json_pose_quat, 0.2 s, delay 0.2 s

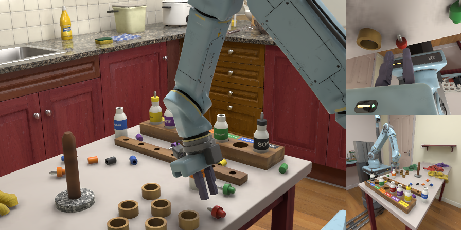R 405 40 57, -33 2 -94, -6 -100 1, 19. Camera -103 737 506, 63 -71 -31, -76 -65 -3
{"arm": {"position": [0.405, 0.040, 0.057], "rotation": [0.002, -0.985, 0.032, 0.168], "gripper": 0.019}}

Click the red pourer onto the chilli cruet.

{"arm": {"position": [0.405, 0.040, 0.055], "rotation": [0.005, -0.985, 0.031, 0.172]}}
